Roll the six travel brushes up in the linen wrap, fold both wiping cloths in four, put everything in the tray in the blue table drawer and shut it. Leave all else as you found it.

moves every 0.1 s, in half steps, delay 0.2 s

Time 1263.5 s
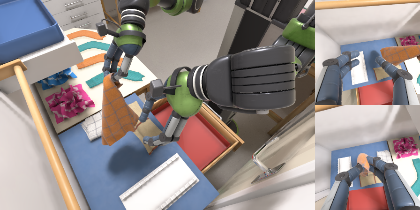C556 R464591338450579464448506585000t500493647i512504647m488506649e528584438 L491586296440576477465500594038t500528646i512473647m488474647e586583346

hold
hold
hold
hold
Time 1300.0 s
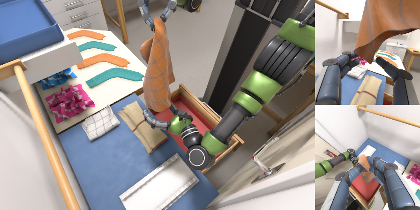C556 R495561355489568428402506520000t500493647i512503647m488505649e528585442 L490630338414491550550500586038t500528646i512473647m488474647e577579339

L496494509
L498496506
hold
R503498502
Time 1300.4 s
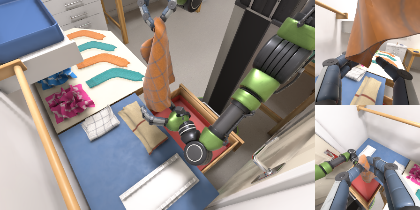C556 R495561355489568428402506520000t500493647i512503647m488505649e528585442 L488629340414491550550500586038t500528646i512473647m488474647e578580341

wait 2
Lt500495500i500504500m500505500
Li500505500
Lt500494500i500505500m500505500
Lt500494500i500505500m500505500
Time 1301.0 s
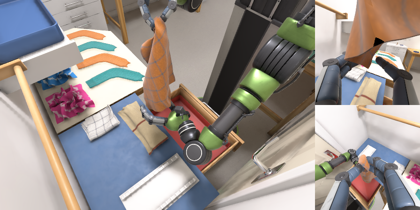C556 R495561355489568428402506520000t500493647i512503647m488505649e528585442 L488629341414491550550500586036t500527646i512474647m488474647e578580342

Lt500494500i500505500m500505500
Lt500494500i500505500m500505500
Lt500494500i500505500m500505500
Lt500494500i500505500m500505500
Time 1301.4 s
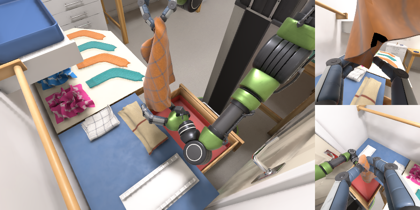C556 R495561355489568428402506520000t500493647i512503647m488505649e528585442 L488629341414491550550500586023t500520646i512480647m488481647e578580342

Lt500494500i500505500m500505500
Lt500494500i500505500m500506500
Lt500494500i500505500m500506500
Lt500494500i500505500m500506500
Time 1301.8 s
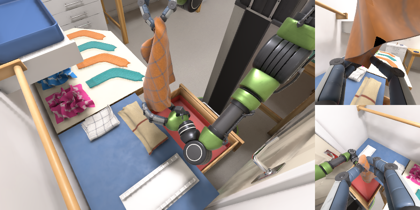C556 R495561355489568428402506520000t500493647i512503647m488505649e528585442 L488629341414491550550500586010t500513646i512486647m488486647e578580342

Lt500494500i500505500m500506500
Lt500494500i500506500m500506500
Li500506499m500507499
Lt500497499i500506500m500508499
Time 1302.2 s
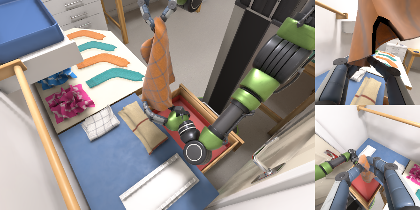C556 R495561355489568428402506520000t500493647i512503647m488505649e528585442 L488629341414491550550500586000t500506646i512491647m488492647e578580342

Li500507499m500504498
Lt500490495i500506497m500508496
Lt500485493i500509495m500512494
Lt500481491i500511494m500515493
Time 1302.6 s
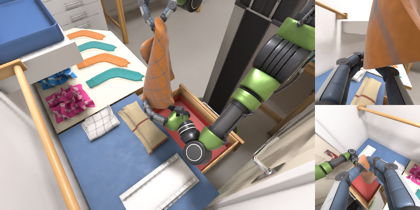C556 R495561355489568428402506520000t500493647i512503647m488505649e528585442 L488629341414491550550500586000t500507648i512495648m488494649e578580342

hold
hold
hold
hold
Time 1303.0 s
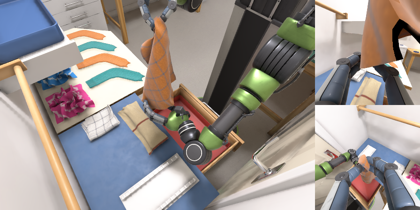C556 R495561355489568428402506520000t500493647i512503647m488505649e528585442 L488629341414491550550500586000t500505647i512495647m488493648e578580342

hold
hold
hold
hold
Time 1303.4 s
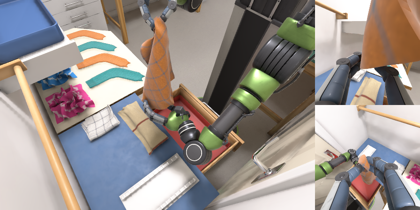C556 R495561355489568428402506520000t500493647i512503647m488505649e528585442 L488629341414491550550500586000t500505647i512495647m488493648e578580342

hold
R497502505500502500500 L502496497498498496500
R493506507500506500500 L503492492496496492500
R486510512500510500500 L506484485493492485500
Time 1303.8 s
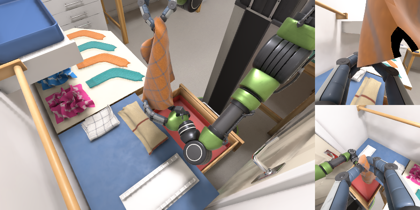C556 R495561355489568428402506520000t500493647i512503647m488505649e528585442 L488629341414491550550500586000t500505647i512495647m488493648e578580342

R482512515500512500500 L506478477491488479500
R476516517500516500500 L510474473488484475500
R473518518500516500500 L507472469485482472500
R473520518499518502500 L506470470482482473500
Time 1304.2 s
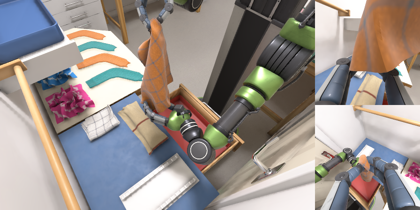C556 R493563356486568428403506525000t500493647i512503647m488505649e529585444 L488627338412500547547499588000t500505647i512495647m488493648e584582346

R471520516499516502500 L505470472478480475500
R475518514500516500500 L503470475475480480500
R476518513500514500500 L503472478471480482500
R480516511500512500500 L501472481469482485500
